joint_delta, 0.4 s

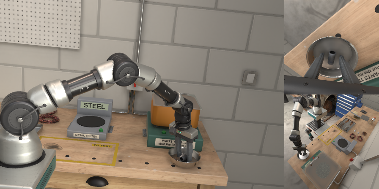R joints 67 62 11 64 -8 40 -12, 381 -612 32, 19 -19 -96, 71 71 0, 48. Torso joints 273. Camera -882 -362 695, 96 -2 -29, 1 -100 10

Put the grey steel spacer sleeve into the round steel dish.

R503468502519503512500500
